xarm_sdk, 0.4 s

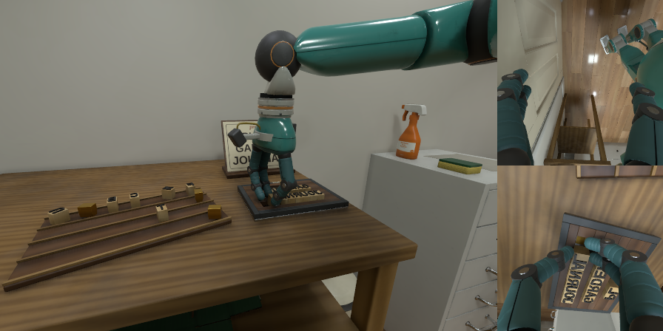R 399 -363 36, 6 -3 -100, 97 -23 6, 16, tips 0 -17 145, 12 14 146, -12 19 147. L 194 339 275, 1 0 -100, -50 -87 -1, 126, tips 0 75 145, 12 -74 147, -12 -74 147. Base. Head -46 16. Camera 169 -67 199, 67 -69 -27, -72 -70 0
right.set_servo_cartesian([398.9, -362.7, 35.9, 176.5, 0.9, 76.6])
right.set_gripper_position(107)
right.move_thumb(0.0, -16.8, 145.3)
right.move_index(11.5, 13.7, 145.9)
right.move_middle(-11.5, 18.6, 147.3)
left.set_servo_cartesian([193.6, 339.1, 275.2, -179.6, -0.2, -30.1])
left.set_gripper_position(850)
left.move_thumb(0.0, 75.1, 145.4)
left.move_index(11.5, -74.1, 146.5)
left.move_middle(-11.5, -74.1, 146.5)
base.move(0.0, 0.0, 0.0)
head.move(-45.8, 15.8)

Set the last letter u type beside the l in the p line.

right.set_servo_cartesian([404.9, -354.1, 61.8, 176.5, 0.9, 75.1])
right.set_gripper_position(165)
right.move_thumb(0.0, -20.8, 145.3)
right.move_index(11.5, 19.7, 145.8)
right.move_middle(-11.5, 21.4, 147.1)
base.move(0.0, -0.1, 0.0)
